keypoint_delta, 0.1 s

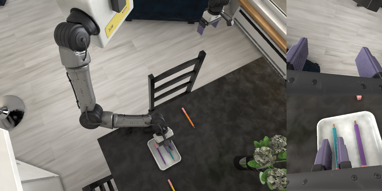R 143 993 72, 38 56 -73, -89 0 -46, 14. L 358 788 696, -1 99 -13, -84 -8 -54, 94. Base. Camera 1774, 1 94 35, 100 -1 0

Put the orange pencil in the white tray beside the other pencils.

R513466520516501510480501491 L500500500
